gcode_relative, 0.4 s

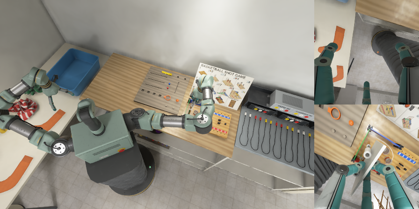R 85 -658 229, 5 4 -100, -70 -71 -6, 2, tips 0 -12 147, 8 4 145, -5 4 146. L 399 212 329, 0 0 -100, 0 -100 0, 142, tips 0 82 147, 71 -41 147, -71 -41 147. Base. Camera -377 -165 1277, 45 -18 -87, -38 -92 0

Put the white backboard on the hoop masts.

T1 G91 G1 X0.2 Y0.1 Z-9.2 A0.0 B0.0 C0.0 S0.0
T1 M100 (index) 1.7 -0.6 1.4
